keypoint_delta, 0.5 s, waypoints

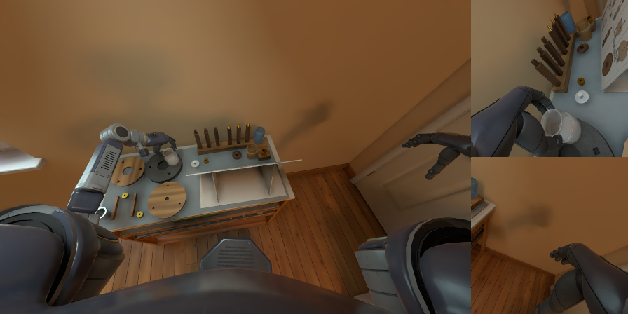R 583 423 269, 0 100 0, 3 0 100, 96, tips 15 -12 123, 21 106 124, 4 106 125, -13 107 122, -28 104 102. L -326 617 436, 0 100 1, -67 0 -75, 41, tips 15 -18 124, 24 -74 125, 6 -74 125, -10 -42 56, -22 -42 51. Base. Head 2 57. Camera 763, 0 84 55, 100 0 0

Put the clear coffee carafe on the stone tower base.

R500500499 L438523494511500507488500487t501483497i499509498m500509497r500500500l501501501 B500499500
